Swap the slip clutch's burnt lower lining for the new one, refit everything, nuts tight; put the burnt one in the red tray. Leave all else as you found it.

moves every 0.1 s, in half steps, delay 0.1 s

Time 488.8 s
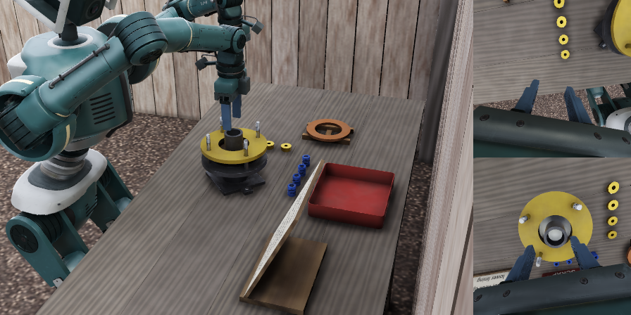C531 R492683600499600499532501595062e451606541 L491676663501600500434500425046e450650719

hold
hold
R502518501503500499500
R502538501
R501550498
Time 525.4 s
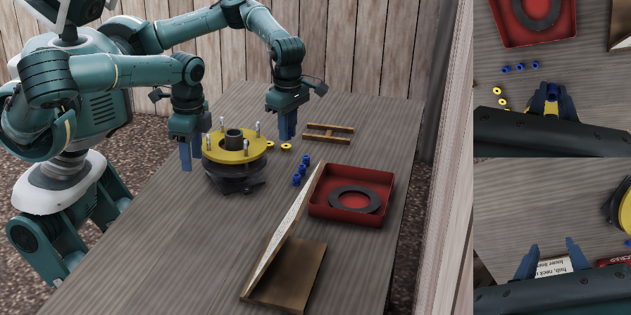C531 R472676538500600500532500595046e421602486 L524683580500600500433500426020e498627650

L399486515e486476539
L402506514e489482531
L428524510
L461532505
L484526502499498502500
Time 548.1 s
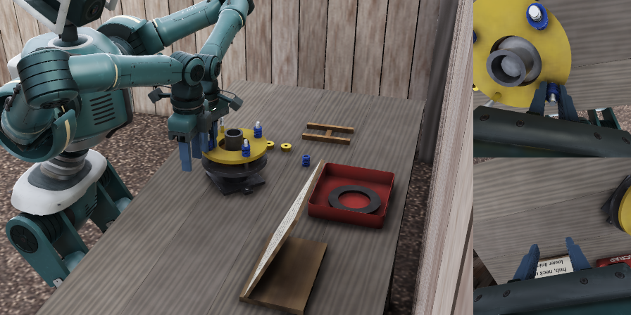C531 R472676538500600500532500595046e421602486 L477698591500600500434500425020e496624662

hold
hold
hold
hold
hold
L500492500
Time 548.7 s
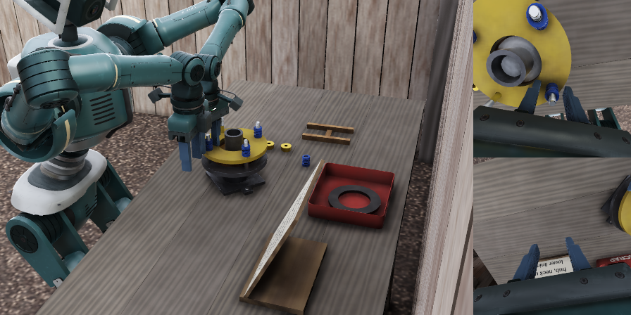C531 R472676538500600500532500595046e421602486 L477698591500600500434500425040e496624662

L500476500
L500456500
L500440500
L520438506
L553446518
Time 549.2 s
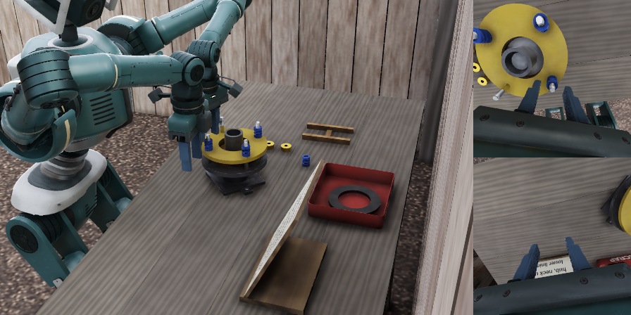C531 R472676538500600500532500595046e421602486 L477688592500600500434500425040e494621664

L581464530
L594484536e490512541
L600498537e493516536
L600500537e497518527
L600500537e500518519
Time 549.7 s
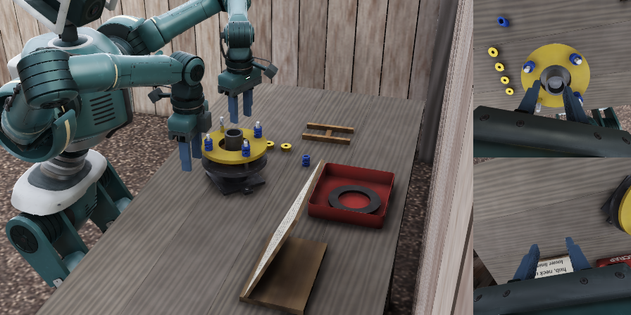C531 R472676538500600500532500595046e421603486 L500681600499600500434499425040e491622674

L602502538e500514512
L603502537
L601500536
L597512535
L589532532
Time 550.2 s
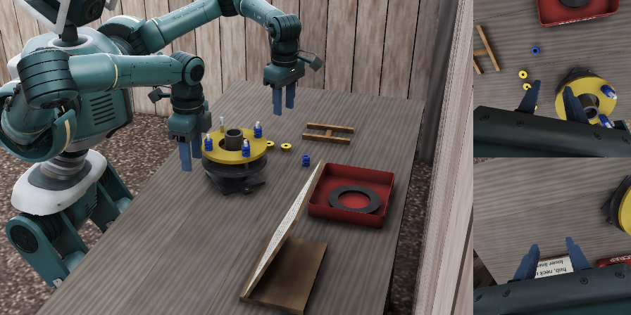C531 R472676538500600500532500595046e421602486 L527682610499600500434499425040e492627676

L572558526
L546584514
L521602504
L506606502
L500594500e508534496
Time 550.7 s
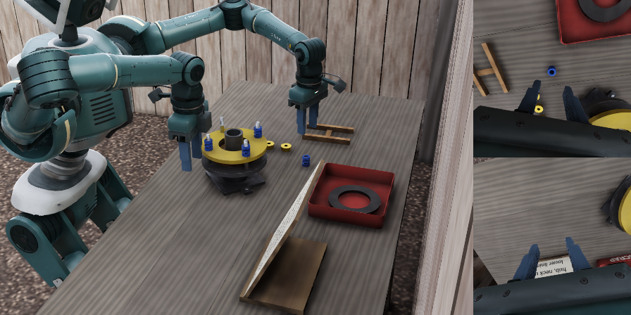C531 R472676538500600500532500595046e421602486 L541702614499600500434500425040e495636674

L498576499e505526496
L499546497e504514493
L500520500
L500504500
hold
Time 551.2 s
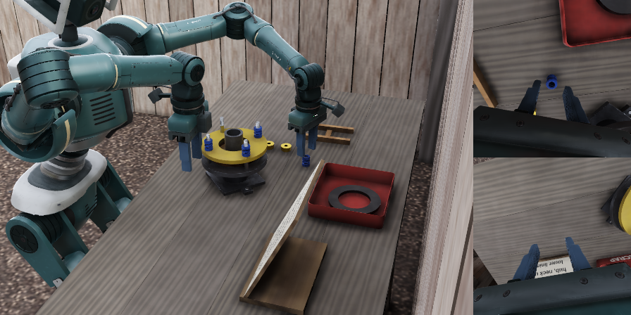C531 R472676538500600500532500595046e421602486 L541716614500600500434500425040e497642672

hold
L500524500
L500546500
L502550501500502500500
L502536501
L500520500
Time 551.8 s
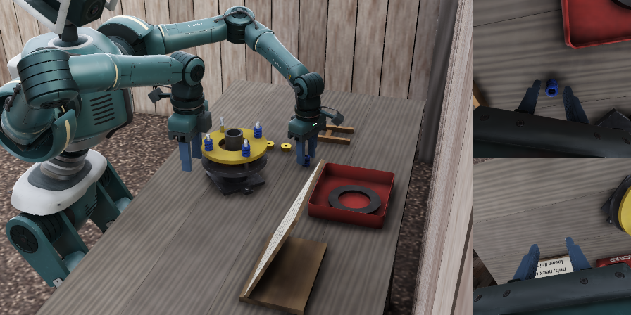C531 R472676538500600500532500595046e421602486 L541723614500600500433500426040e497645672

hold
hold
L500498500500500500460
hold
hold
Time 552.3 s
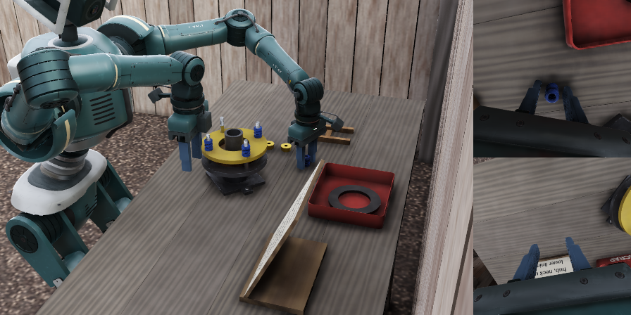C531 R472676538500600500532500595046e421602486 L541726614500600500433500426034e497646671

hold
hold
hold
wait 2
L500472500
L500442500
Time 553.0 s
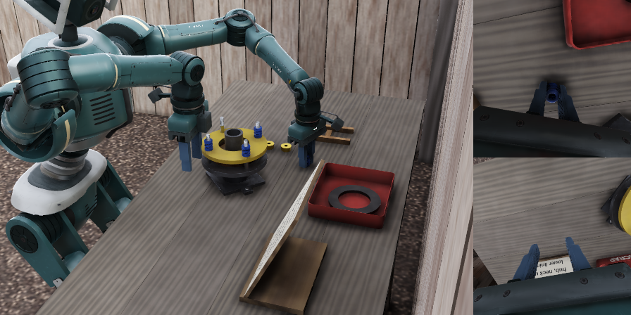C531 R472676538500600500532500595046e421602486 L541725614500600500433500426020e497646671

L500416500
L500404500
L500396500
L497396501
L491398499e488452504
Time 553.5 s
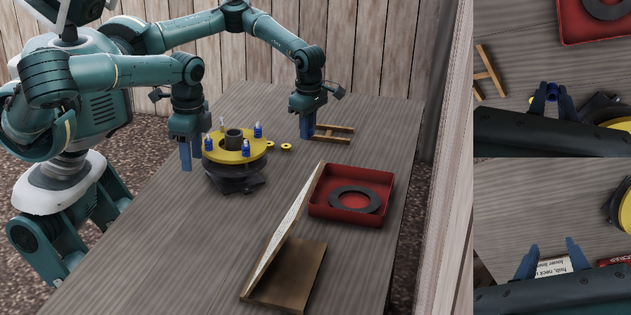C531 R472676538500600500532500595046e421602486 L541701614500600500433500426020e496638674

L481402500
L455420499
L428442500
L411468501
L402486500
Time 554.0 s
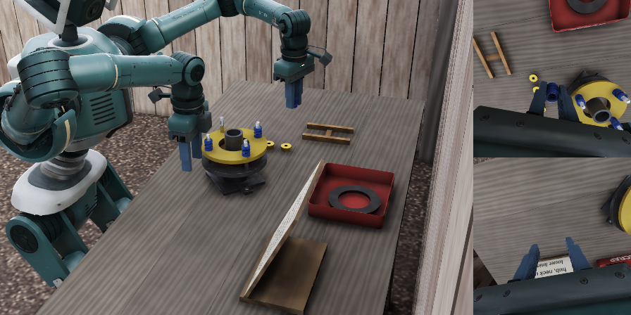C531 R472676538500600500532500595046e421602486 L529680615500600500433500426020e491628678

L397498499
L395502500
L395502500e480492527
L396502498e481490521
L400508499e485494519
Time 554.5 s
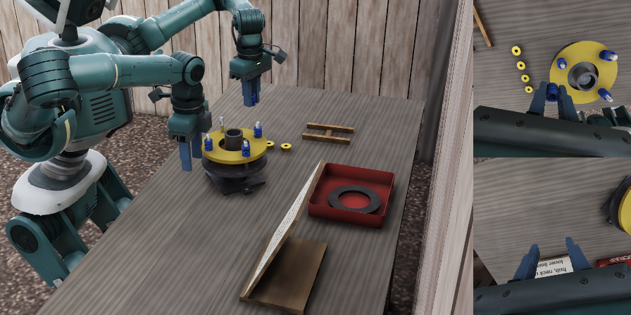C531 R472676538500600500532500595046e421602486 L502679615501600500433501426020e485626688

L407514499e491496511
L436524499
L467530500
L488522500
L498508499
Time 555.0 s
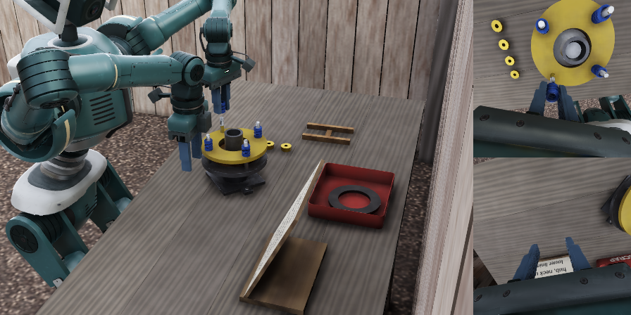C531 R472676538500600500532500595046e421602486 L485684615500600500433500426020e483626690

hold
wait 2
L500504500
L502510501
L502512501
L500512500
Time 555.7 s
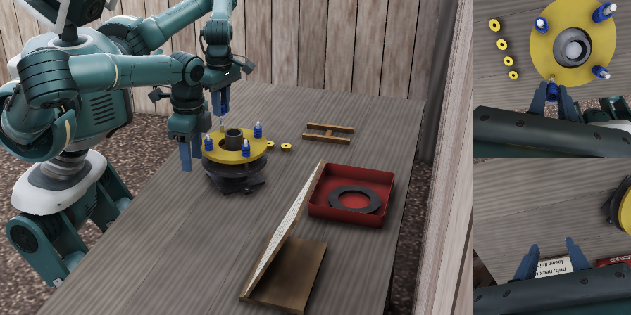C531 R472676538500600500532500595046e421602486 L485685615500600500433500426020e484627690

L500512500
L500512500
L500510500
L500510500
L500512500
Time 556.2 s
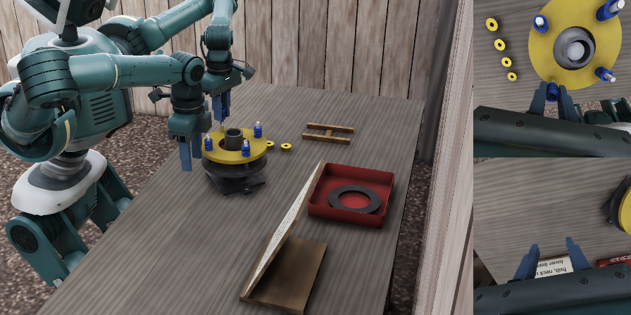C531 R472676538500600500532500595046e421602486 L485689615500600500433500426020e484628690

L500512500
L500510500
L500510500
L500512500
L500512500
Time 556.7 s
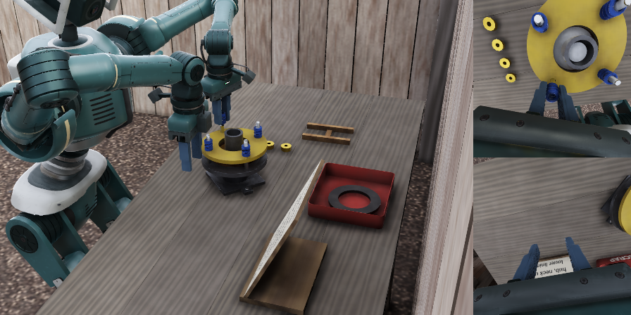C531 R472676538500600500532500595046e421602486 L485692615500600500433500426020e485629690

L500512500
L500510500
L500510500
L500512500
L500512500
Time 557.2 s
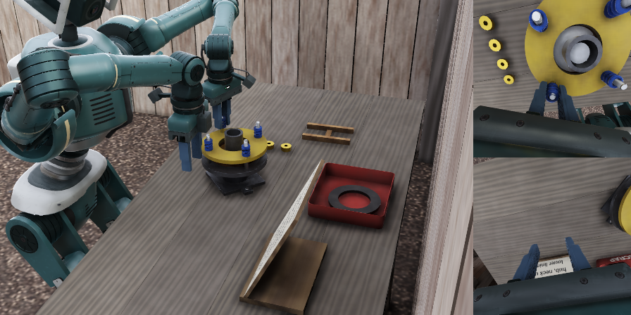C531 R472676538500600500532500595046e421602486 L485695615500600500433500426020e485631690

L500512500
L500510500
L500508500
hold
L500502500
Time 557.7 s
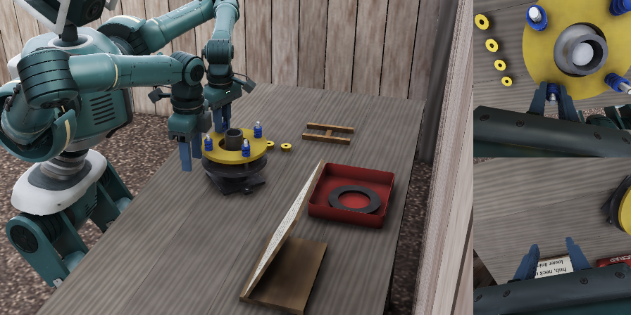C531 R472676538500600500532500595046e421602486 L485698615500600500433500426020e486632690

hold
hold
L500500500500500500520
hold
hold
hold
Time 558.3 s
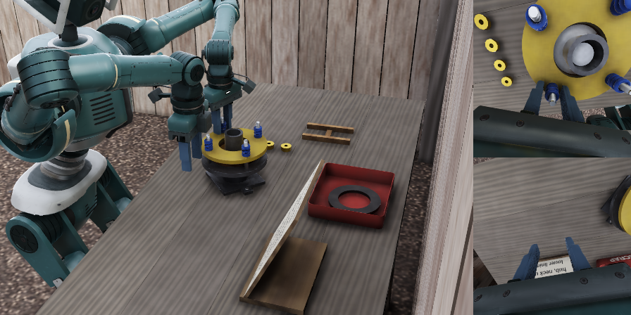C531 R472676538500600500532500595046e421602486 L485698615500600500433500426034e486632690

hold
hold
L500492500
L500478500
L500460500
L500442500e489472502
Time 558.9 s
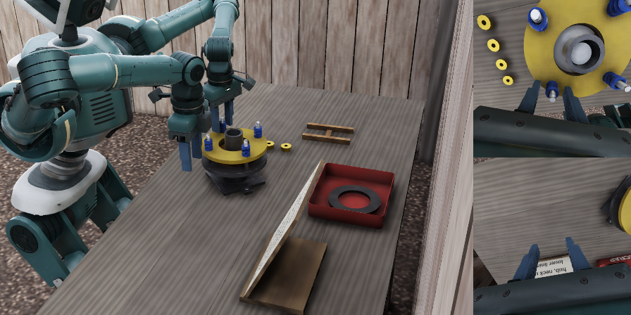C531 R472676538500600500532500595046e421602486 L485695615500600500433500426040e485631690

L512438510500496500500
L541446532500490500500
L567464551500484500506
L579482562500482500500
L581498566500484500500
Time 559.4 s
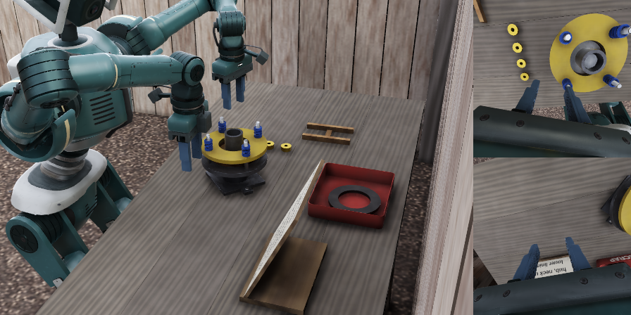C531 R472676538500600500532500595046e421602486 L495681623500600500439500420046e480629696

L581506566500484500500
L577522561500482500500
L567550551503482499500e491518513
L548578536503484499500e497520508
L526594519501484498500e502526504
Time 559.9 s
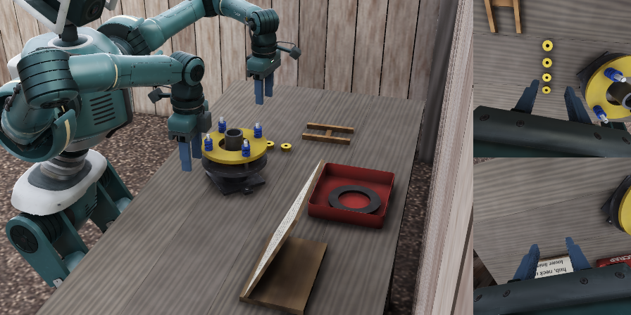C531 R472676538500600500532500595046e421602486 L515689638499600500453500412046e476635702

L507602507501482498500e503524502
L500604500499482497500
L501594498498486499500
L500576500
L500550500500498500500
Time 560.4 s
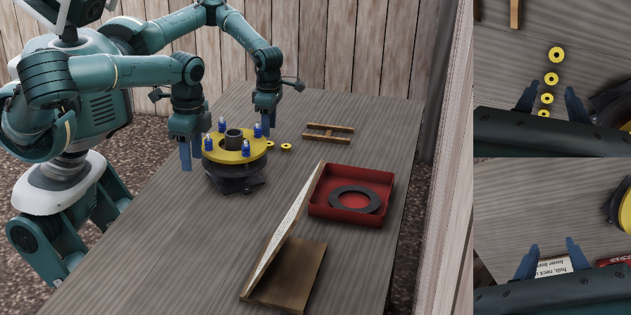C531 R472676538500600500532500595046e420603486 L517715640500600500466500406046e477642702

L498522499
hold
hold
hold
L502514501
L502528504
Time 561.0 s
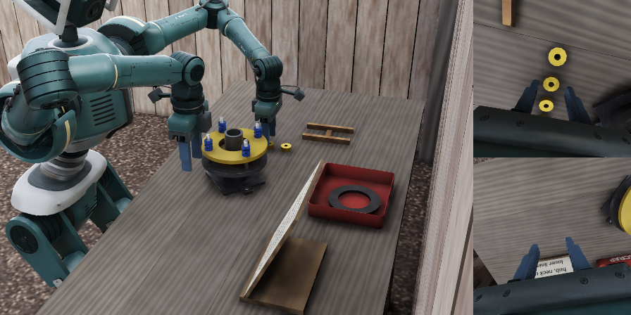C531 R472676538500600500532500595046e420603486 L516719640500600500466500406046e478644701

L501530503
L500522500
L500512500
hold
hold
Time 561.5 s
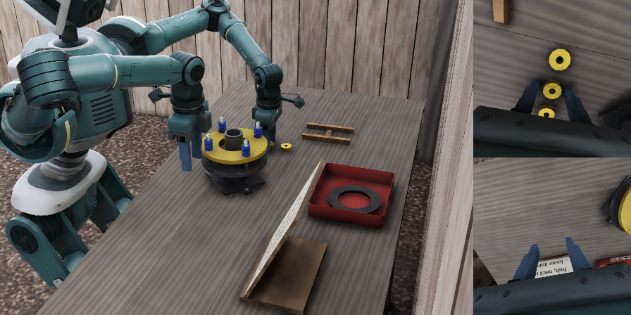C531 R472676538500600500532500595046e420603486 L517725640500600500466500406046e479645701

L500500500500500500460
L500500500500500500460
L500500500500500500461
hold
hold
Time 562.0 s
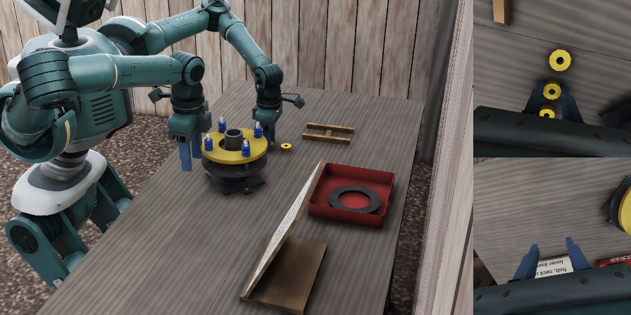C531 R472676538500600500532500595046e420603486 L517725640500600500466500406027e479646701

hold
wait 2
L500472500
L500440500500498500500e490480508
L498412499500484500500e485470512
L500400500500468500500
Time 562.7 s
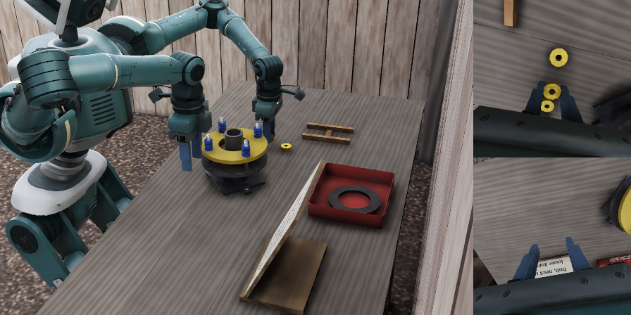C531 R472676538500600500532500595046e420603486 L517717640500600500468500405027e478644702

L500394500500458500500
L499394497502452501500
L497396491502450501500
L494402477500450500500
L487424451500452500500
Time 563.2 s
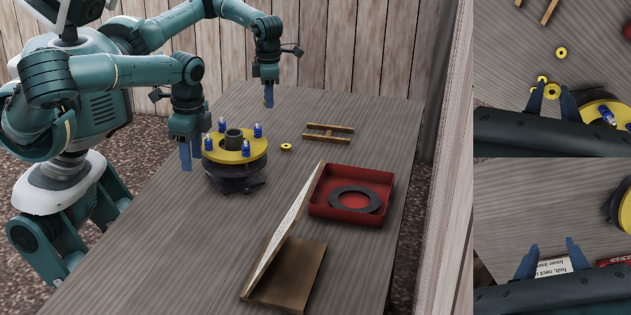C531 R472676538500600500532500595046e421603486 L516689639500600500509500400027e475637703

L479446426500452500500e531452453
L473470406500450500500
L471490399500448500500
L472500398499450502500
L472500398497450501500
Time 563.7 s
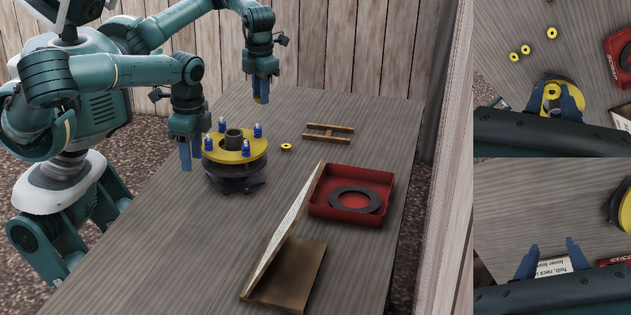C531 R472676538500600500532500595046e421602486 L510679617500600501552501415027e484626690

L472500398498450499500e529464416
L471502399500450500500e525464411
L471506402500450500500e521472411
L474512409497454501500e517482416
L483524439497466501500
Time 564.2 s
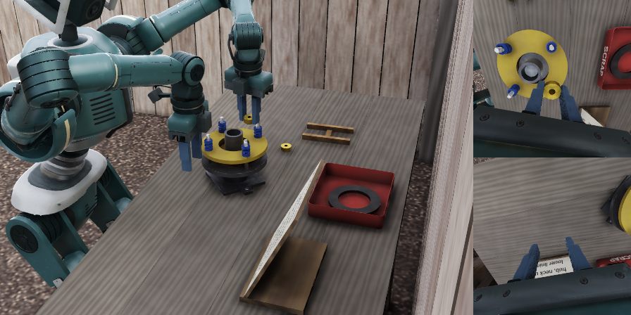C531 R472676538500600500532500595046e421602486 L502680590500600501585500447027e492617666

L491530470500480500500
L497522491500492500500
hold
hold
hold
L502504501
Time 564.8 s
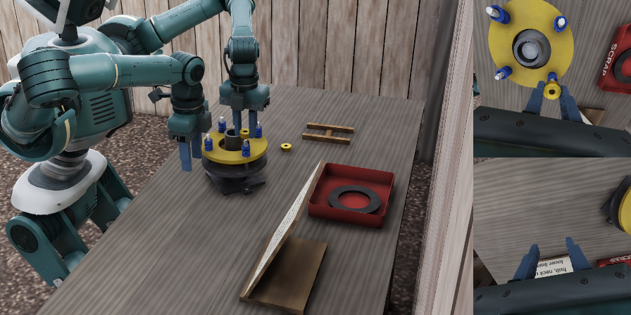C531 R472676538500600500532500595046e421602486 L500685583500600500591500458027e494617657

L502510501
L502514501
L500512500
L500514500
L500516500
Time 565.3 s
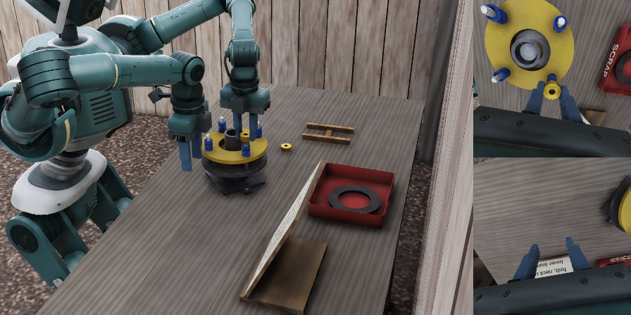C531 R472676538500600500532500595046e421602486 L500687583500600500591500458027e494618657

hold
L500504500
hold
hold
L500502500500546500500
L500500500500594500500
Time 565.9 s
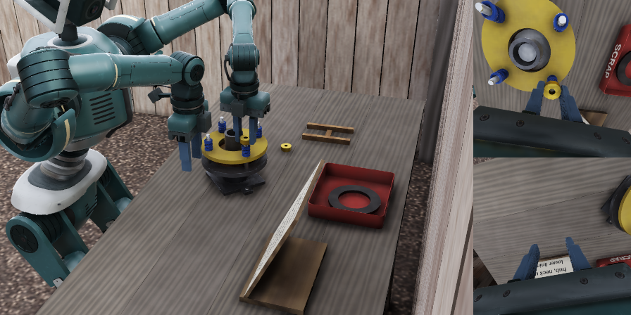C531 R472676538500600500532500595046e421602486 L500689583500600500591500458027e495619657

L500500500500612500500
L500500500500614500500
L500500500500616500500e504516501
L500500500500614500500
L500500500500614500500
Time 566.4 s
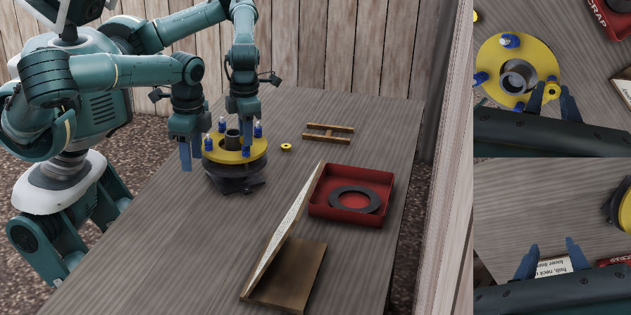C531 R472676538500600500532500595046e421602486 L500689583500600500517500401027e496624658

L500500500500614500500
L500500500500614500500e504512501
L500500500500614500500
L500500500500614500500
L500500500500614500500
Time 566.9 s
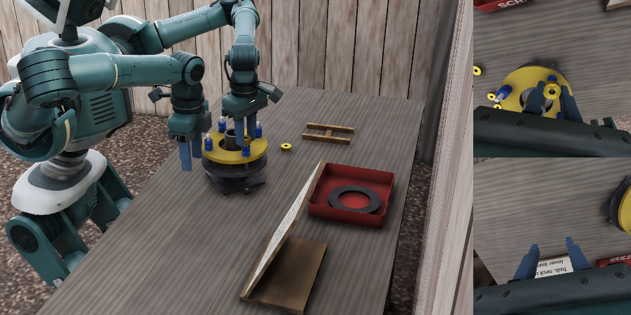C531 R472676538500600500532500595046e421602486 L500689583500600500422500437027e498628659

L500500500500614500500
L500500500500614500500e502510501
L500500500500614500500
L500500500500614500500
L500500500500614500500
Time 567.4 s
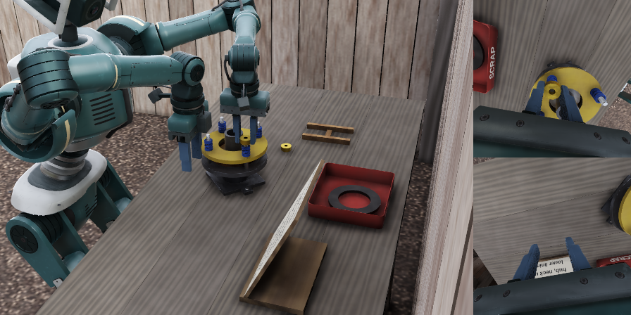C531 R472676538500600500532500595046e421603486 L500689583500600500407500536027e499632659

L500502500500616500500e502508497
L500502500500614500500
L500502500500614500500
L500500500500614500500
L500500500500614500500
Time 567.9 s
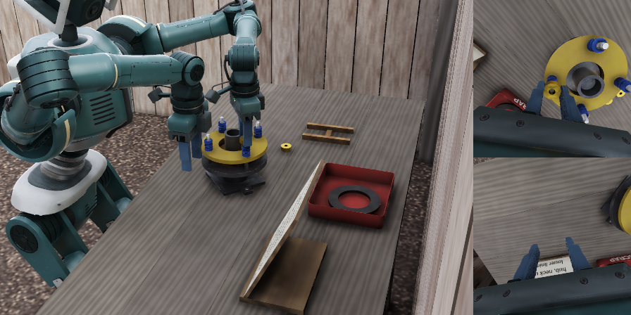C531 R472676538500600500532500595046e421602486 L500689583500600500485500599027e499636659

L500500500500616500500e501506498
L500500500500616500500
L500500500500614500500
L500500500500606500500
L500500500500568500500
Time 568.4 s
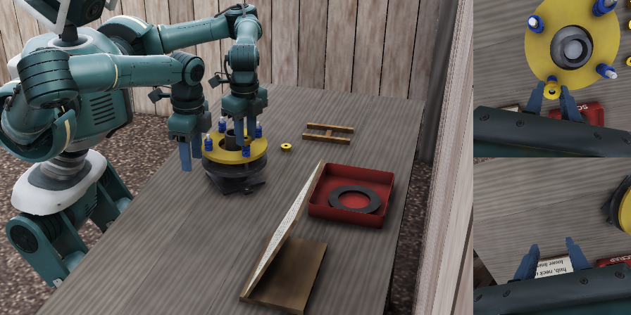C531 R472676538500600500532500595046e421602486 L500689583500600500579500561027e500639659

hold
L500500500500504500500
hold
L500502500500500500514
hold
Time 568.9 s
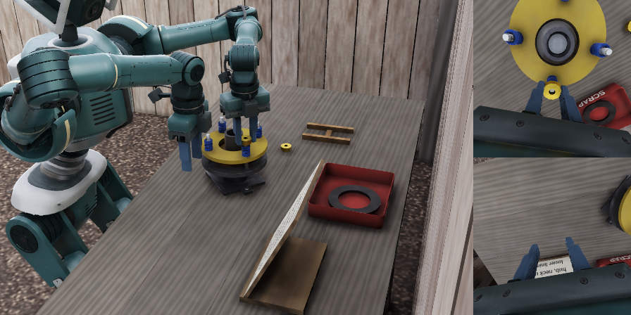C531 R472676538500600500532500595046e421602486 L500689583500600500594500535027e500640659

hold
hold
L500500500500492500500
L500498500500454500500e498488499
L500498500500412500500
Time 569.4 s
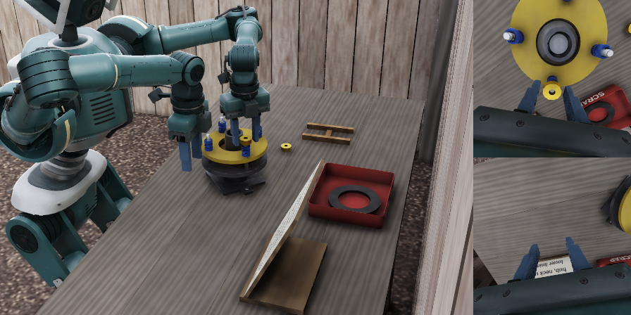C531 R472676538500600500532500595046e421602486 L500690583500600500591500540041e500640659

L501500498500390500500
L500502500500386500500
L500500500500386500500
L500498500498386499500e497484501
L500500500498384499500
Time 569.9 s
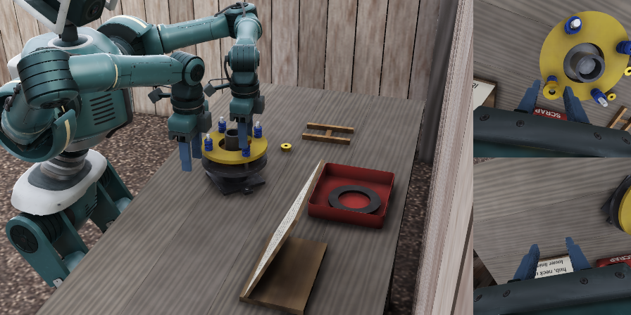C531 R472676538500600500532500595046e421602486 L500689583500600500504500600041e500636659

L500500500500386500500
L500500500500386500500
L500500500500386500500e496484502
L498500499499386502500
L500498500500386500500
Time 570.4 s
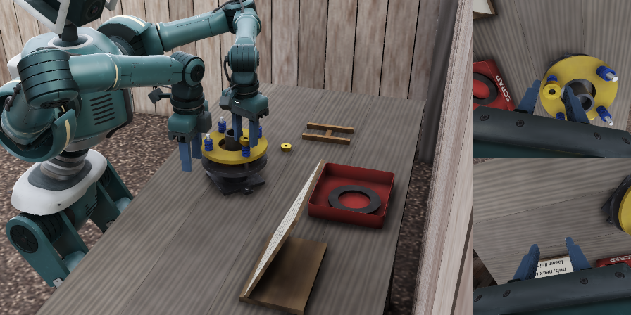C531 R472676538500600500532500595046e421602486 L500690583500600500421500561041e499634659

L500500500500386500500
L500500500500386500500
L500500500500384500500e496482499
L500500500498386499500
L500500500500386500500
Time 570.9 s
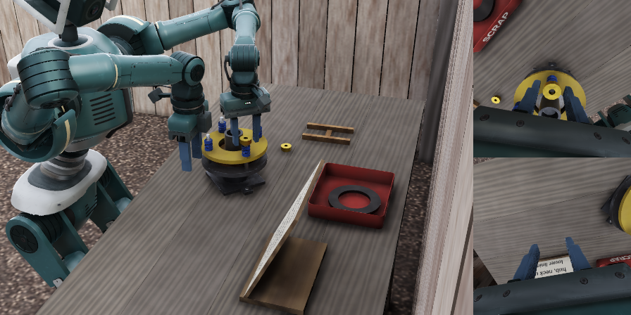C531 R472676538500600500532500595046e421602486 L500690583500600500408500461041e498630659

L500500500500386500500
L500500500500386500500e495480497
L500500500500386500500
L500498500500384500500
L500500500500386500500
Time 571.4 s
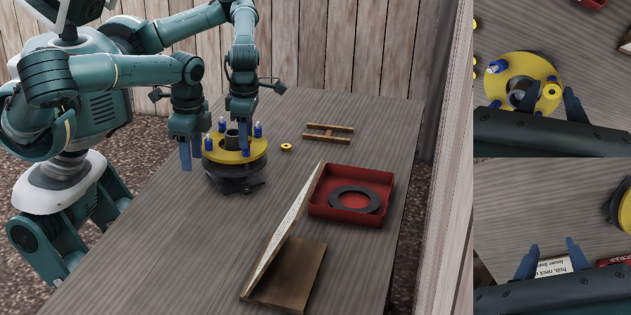C531 R472676538500600500532500595046e421602486 L500690583500600500489500401041e497626658

L500500500500386500500
L500500500500386500500e492478497
L500500500500386500500
L501500498500394500482
L500500500500432500500
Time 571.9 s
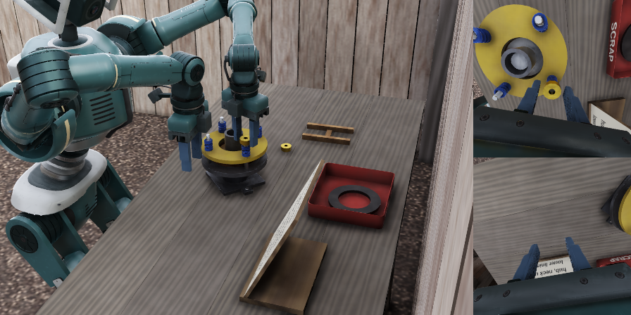C531 R472676538500600500532500595046e421602486 L500690583500600500581500441041e495621658

hold
hold
L500500500500508500500
L500500500500546500493
L500500500500590500504
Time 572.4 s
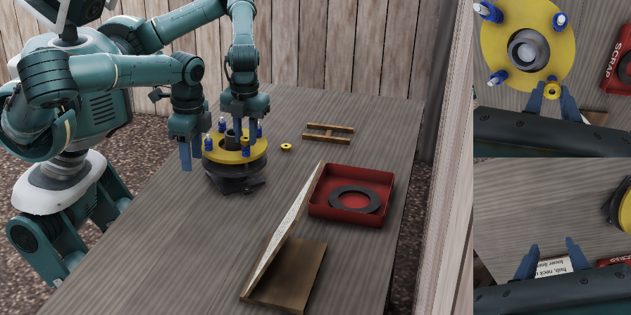C531 R472676538500600500532500595046e421602486 L500690583500600500588500453027e495620657

L500500500500610500500e505516503
L500500500500614500500
L500500500500616500500
L500500500500614500500
L500500500500614500500
